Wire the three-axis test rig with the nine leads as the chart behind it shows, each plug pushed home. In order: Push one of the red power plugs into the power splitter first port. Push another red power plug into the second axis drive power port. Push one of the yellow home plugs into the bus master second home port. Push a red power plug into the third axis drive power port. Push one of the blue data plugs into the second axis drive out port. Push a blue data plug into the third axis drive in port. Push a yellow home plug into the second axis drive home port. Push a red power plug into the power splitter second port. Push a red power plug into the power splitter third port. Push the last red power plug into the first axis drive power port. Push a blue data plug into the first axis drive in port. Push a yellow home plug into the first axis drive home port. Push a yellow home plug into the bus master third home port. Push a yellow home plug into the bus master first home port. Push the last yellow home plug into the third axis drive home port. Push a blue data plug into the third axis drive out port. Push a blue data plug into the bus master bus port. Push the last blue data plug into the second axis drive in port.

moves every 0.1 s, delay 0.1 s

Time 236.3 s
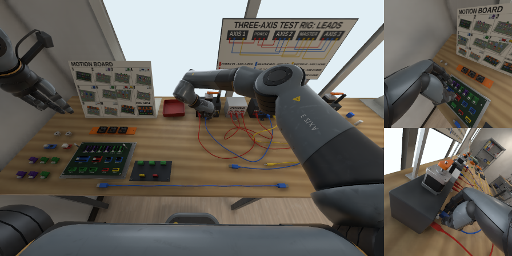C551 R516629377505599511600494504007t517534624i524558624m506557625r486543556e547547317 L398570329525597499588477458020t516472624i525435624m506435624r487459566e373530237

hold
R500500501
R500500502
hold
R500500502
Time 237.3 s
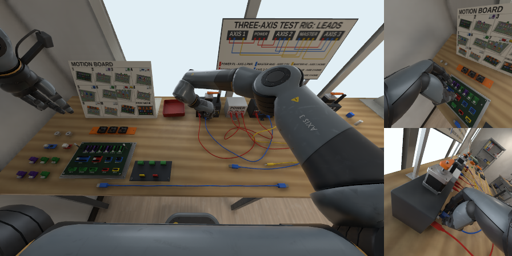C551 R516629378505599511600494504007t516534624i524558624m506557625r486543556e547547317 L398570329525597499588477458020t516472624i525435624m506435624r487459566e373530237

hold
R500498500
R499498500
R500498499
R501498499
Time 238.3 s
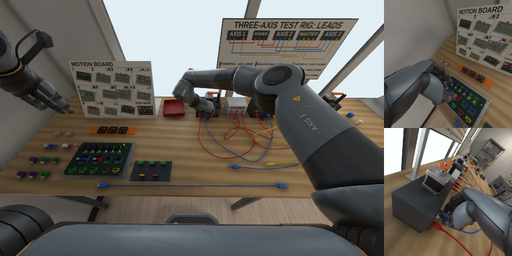C551 R516628378505599511600494504007t516534624i524558624m506557625r486543556e547546317 L398570329525597499588477458020t516472624i525435624m506435624r487459566e373530237

R500501502
R502500501
R502499501
R501499500
R502500500
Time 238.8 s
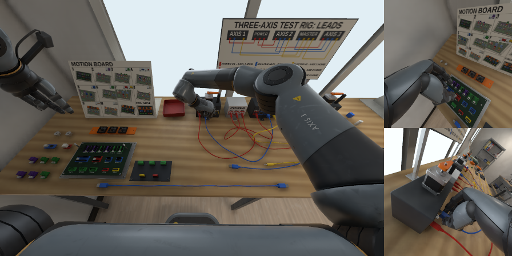C551 R516628377505599511600494505007t516534624i524558624m506557625r486543556e547546317 L398570329525597499588477458020t516472624i525435624m506435624r487459566e373530237

hold
R502500502
hold
hold
R500500502
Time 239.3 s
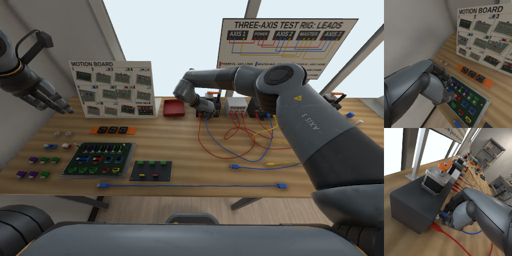C551 R516628378505599511600494505007t516534624i524558624m506557625r486543556e547546317 L398570329525597499588477458020t516472624i525435624m506435624r487459566e373530237

R501500501
R502500500
R502500501
R501501500
R501502499
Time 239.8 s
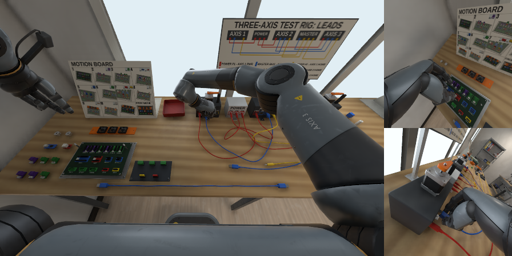C551 R517628377505599511600494505007t516534624i524558624m506557625r486543556e548546317 L398570329525597499588477458020t516472624i525435624m506435624r487459566e373530237

R501501501
hold
R500500502
R499499502
hold
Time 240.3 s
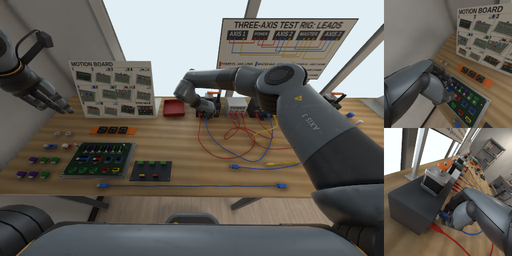C551 R517628378505599511600494504007t516534624i524558624m506557625r486543556e548546317 L398570329525597499588477458020t516472624i525435624m506435624r487459566e373530237

R500500503
R500500502
R499501501
R499500501
R500500502
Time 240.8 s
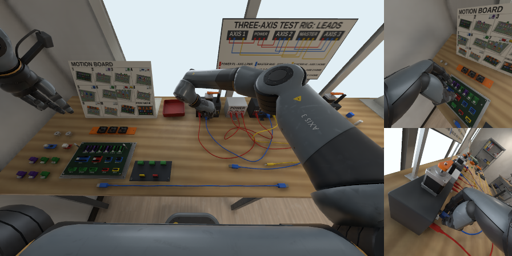C551 R517628378505599511600494504007t516534624i524558624m506557625r486543556e547546317 L398570329525597499588477458020t516472624i525435624m506435624r487459566e373530237

hold
R500500503
R500500504
R500500503
R500501501
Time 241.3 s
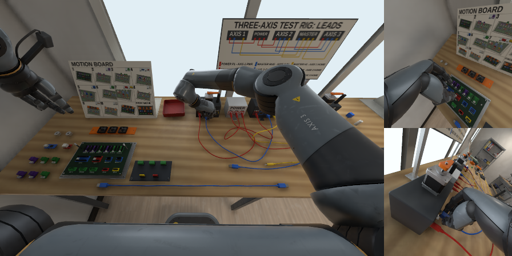C551 R517628378505599511600494504007t516534624i524558624m506557625r486543556e547547317 L398570329525597499588477458020t516472624i525435624m506435624r487459566e373530237

R500501502
hold
R500500503
hold
R500500504
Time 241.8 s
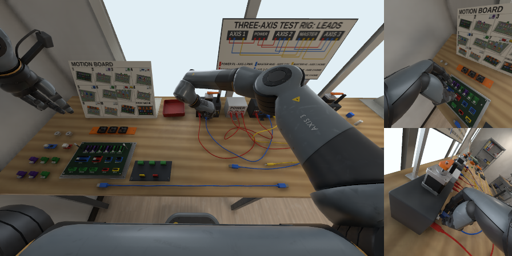C551 R517629378505599511600494504007t516534624i524558624m506557625r486543556e547547317 L398570329525597499588477458020t516472624i525435624m506435624r487459566e373530237

R499500503
R499501502
hold
hold
R500500503
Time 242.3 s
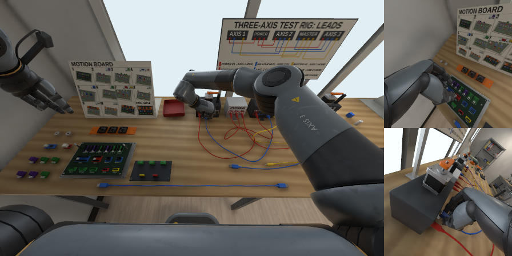C551 R516629378505599511600494504007t516534624i524558624m506557625r486543556e547547317 L398570329525597499588477458020t516472624i525435624m506435624r487459566e373530237

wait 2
R498500501
R499500501
R500500502
R500500503
hold
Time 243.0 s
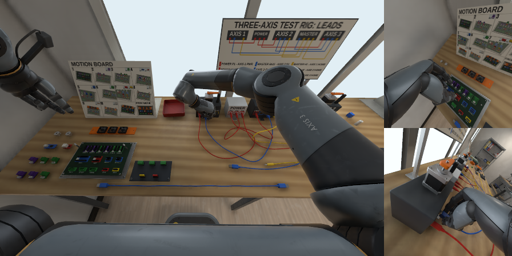C551 R516629378505599511600494504007t516534624i524558624m506557625r486543556e547547317 L398570329525597499588477458020t516472624i525435624m506435624r487459566e373530237

R500500504
R499499503
R498499502
R499500502
hold
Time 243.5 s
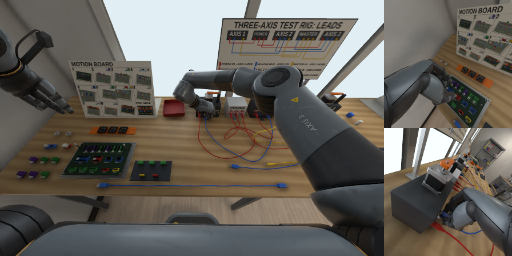C551 R516629378505599511600494504007t516534624i525558624m506557625r486543556e546547317 L398570329525597499588477458020t516472624i525435624m506435624r487459566e373530237

R500500503
hold
R500500504
R498499503
R498498502
R499499502
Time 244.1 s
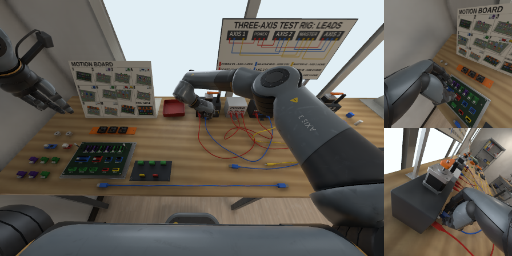C551 R516629378505599511600494504007t516534624i525558624m506557625r486543556e546547317 L398570329525597499588477458020t516472624i525435624m506435624r487459566e373530237

R501500503
hold
R500499504
R500499503
R499498502
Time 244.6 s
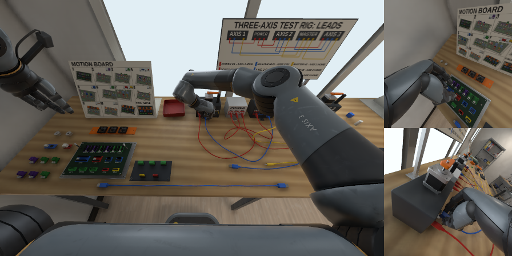C551 R516629378505599510600494504007t516534624i525558624m506557625r486543556e546547317 L398570329525597499588477458020t516472624i525435624m506435624r487459566e373530237

R499498502
hold
R500499503
hold
R500499504
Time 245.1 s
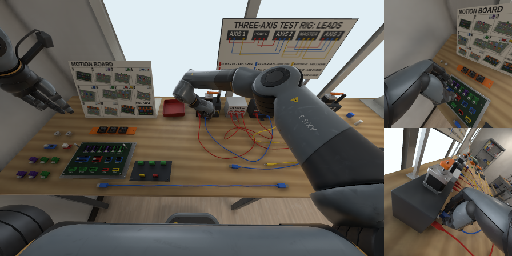C551 R516629378505599510600494504007t516534624i525558624m506557625r486543556e546547317 L398570329525597499588477458020t516472624i525435624m506435624r487459566e373530237

R500499503
R499497502
R498496502
R498496501
R499495500
R500497501
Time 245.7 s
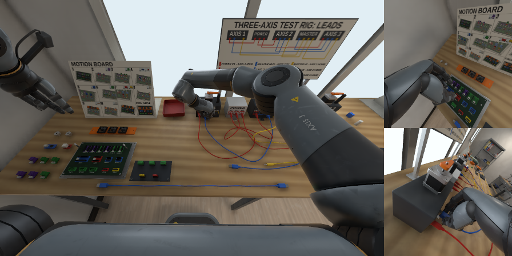C551 R515628377505599511600494504007t516534624i525558624m506557625r486543556e546546317 L398570329525597499588477458020t516472624i525435624m506435624r487459566e373530237

R501499501
R502499500
R502499500
R502500500
R502500499
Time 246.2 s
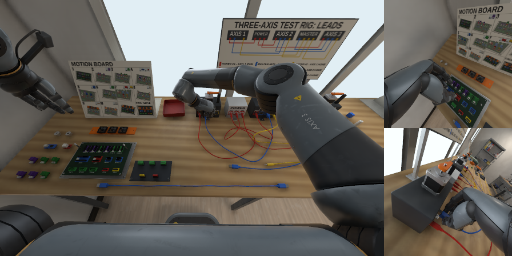C551 R516627377505599511600494505007t516534624i524558624m506557625r486543556e547546317 L398570329525597499588477458020t516472624i525435624m506435624r487459566e373530237

R502500500
R500500502
R500500502
R500500503
R499500503
